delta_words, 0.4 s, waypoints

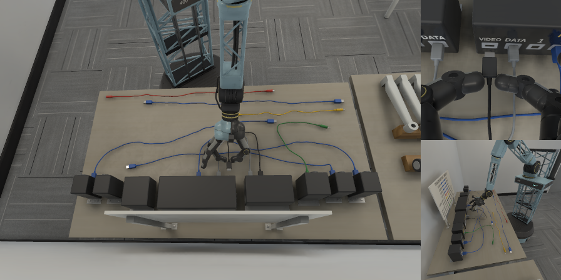R 6 906 280, -5 73 -68, -100 -3 5, 12, tips 0 -20 159, 30 95 176, 0 15 161, -30 95 176. Base. Camera 976, -7 92 38, 100 7 0

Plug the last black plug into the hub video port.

R down 26 near 14 ccw 1 tipright 1 close 12t500516490i500501500m500475484r500500500 B500500500
